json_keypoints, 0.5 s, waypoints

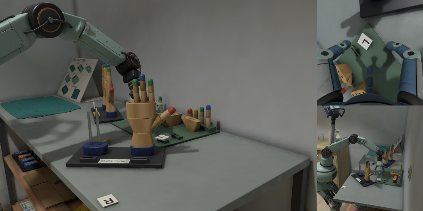R 626 -51 66, 8 -48 -87, -18 86 -49, 91, tips 0 -58 147, 44 26 147, -44 26 147. Base. Camera 24 -882 372, 59 78 -22, 79 -61 -3
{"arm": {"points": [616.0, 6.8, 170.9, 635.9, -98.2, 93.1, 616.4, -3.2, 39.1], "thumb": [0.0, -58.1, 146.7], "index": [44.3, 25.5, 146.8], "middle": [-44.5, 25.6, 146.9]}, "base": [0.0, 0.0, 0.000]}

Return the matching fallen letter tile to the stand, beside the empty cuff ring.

{"arm": {"points": [606.7, 38.0, 140.1, 629.2, -77.6, 93.3, 618.8, -25.8, 31.2], "thumb": [0.0, -39.8, 146.7], "index": [30.9, 17.6, 146.9], "middle": [-31.0, 17.6, 147.0]}, "base": [0.2, 0.0, 0.000]}
